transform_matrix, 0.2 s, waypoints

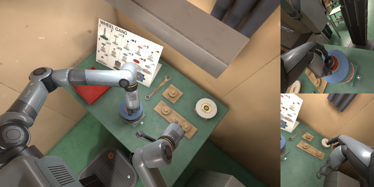R 494 -99 311, 1 1 -100, 100 0 1, 71, tips 17 -13 122, 29 105 124, 6 44 75, -13 40 66. L 476 130 190, 0 1 -100, 54 84 1, 7, tips 17 -30 108, 25 -62 109, 6 -44 75, -13 -40 67. Base. Camera 352 -91 1076, 22 26 -94, 72 -69 -2
right matrix: 0.002 1.000 0.008 0.494 1.000 -0.002 0.006 -0.099 0.006 0.008 -1.000 0.311; gripper: 0.071; thumb: 0.017 -0.013 0.122; index: 0.029 0.105 0.124; middle: 0.006 0.044 0.075; ring: -0.013 0.040 0.066
left matrix: -0.840 0.543 0.001 0.476 0.543 0.840 0.006 0.130 0.002 0.006 -1.000 0.190; gripper: 0.007; thumb: 0.017 -0.030 0.108; index: 0.025 -0.062 0.109; middle: 0.006 -0.044 0.075; ring: -0.013 -0.040 0.067
base: 0.000 0.000 0.000

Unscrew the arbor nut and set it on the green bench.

right matrix: 0.002 1.000 0.008 0.495 1.000 -0.002 0.005 -0.099 0.005 0.007 -1.000 0.311; index: 0.029 0.105 0.123
left matrix: -0.962 0.274 -0.001 0.476 0.274 0.962 0.015 0.131 0.005 0.014 -1.000 0.189; gripper: 0.004; thumb: 0.017 -0.032 0.106; index: 0.024 -0.057 0.106; middle: 0.006 -0.044 0.073; ring: -0.013 -0.040 0.065
